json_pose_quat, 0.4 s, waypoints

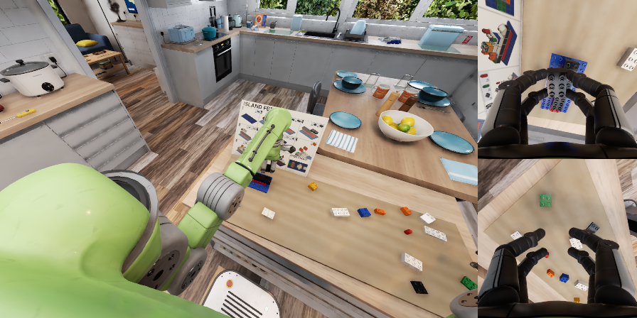R 486 -543 151, 0 0 -100, -87 49 0, 36, tips 18 -26 146, 18 26 147, -18 26 147, -18 -26 147. L 563 129 112, 1 -1 -100, -96 -29 -1, 25, tips 18 19 146, 18 -22 146, -18 -21 146, -18 20 146. Base. Camera 103 34 675, 59 31 -75, 46 -89 0
{"right": {"position": [0.486, -0.543, 0.151], "rotation": [0.001, 0.506, -0.862, -0.002], "gripper": 0.036, "thumb": [0.018, -0.026, 0.146], "index": [0.018, 0.026, 0.147], "middle": [-0.018, 0.026, 0.147], "ring": [-0.018, -0.026, 0.147]}, "left": {"position": [0.563, 0.129, 0.112], "rotation": [0.000, -0.802, 0.597, -0.005], "gripper": 0.025, "thumb": [0.018, 0.019, 0.146], "index": [0.018, -0.022, 0.146], "middle": [-0.018, -0.021, 0.146], "ring": [-0.018, 0.020, 0.146]}, "base": [0.000, 0.000, 0.000]}

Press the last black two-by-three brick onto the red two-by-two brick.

{"right": {"position": [0.487, -0.543, 0.151]}, "left": {"position": [0.534, 0.241, 0.102], "rotation": [0.001, -0.747, 0.665, -0.001], "gripper": 0.010, "thumb": [0.018, -0.004, 0.136], "index": [0.018, 0.010, 0.131], "middle": [-0.018, 0.011, 0.131], "ring": [-0.018, -0.010, 0.132]}}
